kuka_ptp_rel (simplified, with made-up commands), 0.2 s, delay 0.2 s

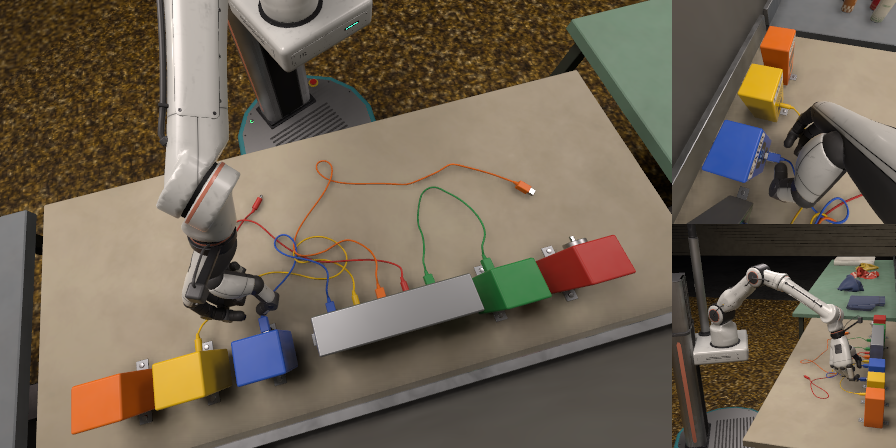R joints 40 44 71 -23 49 83, 679 -496 892, 57 18 -80, -39 -80 -46, 18, tips 24 38 155, 25 94 156, 9 62 105, -14 57 94, -30 56 85. Torso joints 479. Base. Camera 815 -380 1510, -29 16 -94, 60 80 -4

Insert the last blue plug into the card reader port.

PTP_REL {A1 -2.75, A2 -0.54, A3 3.50, A4 -14.47, A5 -1.84, A6 12.76}
GRIP(12.9)
SET_thumb({thumb_x -0.2, thumb_y -0.9, thumb_z 0.1})
